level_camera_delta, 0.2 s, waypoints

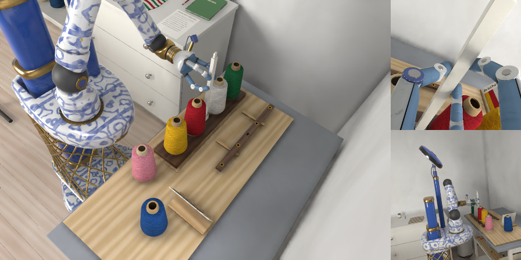R 110 738 731, 76 2 -65, -65 4 -76, 32, tips 0 -14 147, 22 15 147, -26 17 147. Base. Camera 1794, 7 82 57, 100 -8 0

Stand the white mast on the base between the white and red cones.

R500510500499500499485t500522487i494481494m500487498 B500500500
